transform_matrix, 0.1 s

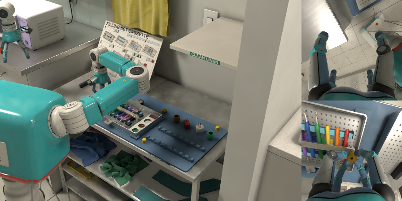R 496 -160 826, 0 0 -100, 80 60 0, 19, tips 0 -16 123, 17 0 123, 0 16 123, -16 0 123. L 410 249 1010, 0 0 -100, 0 -100 0, 126, tips 0 73 123, 73 0 123, 0 -73 123, -73 0 123. Base. Camera -861 -922 1789, 78 29 -55, 35 -94 0
right matrix: -0.598 0.802 -0.002 0.496 0.802 0.598 0.000 -0.160 0.001 -0.002 -1.000 0.826; gripper: 0.019; thumb: 0.000 -0.016 0.123; index: 0.017 0.000 0.123; middle: 0.000 0.016 0.123; ring: -0.016 0.000 0.123
left matrix: 1.000 0.001 0.001 0.410 0.001 -1.000 0.000 0.249 0.001 0.000 -1.000 1.010; gripper: 0.126; thumb: 0.000 0.073 0.123; index: 0.073 0.000 0.123; middle: 0.000 -0.073 0.123; ring: -0.073 0.000 0.123
base: 0.000 0.000 0.000

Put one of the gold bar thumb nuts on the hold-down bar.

right matrix: -0.593 0.805 -0.003 0.496 0.805 0.593 0.000 -0.160 0.002 -0.002 -1.000 0.824; gripper: 0.004; thumb: 0.000 -0.004 0.117; index: 0.000 0.000 0.114; middle: 0.000 -0.002 0.114; ring: 0.000 0.000 0.114
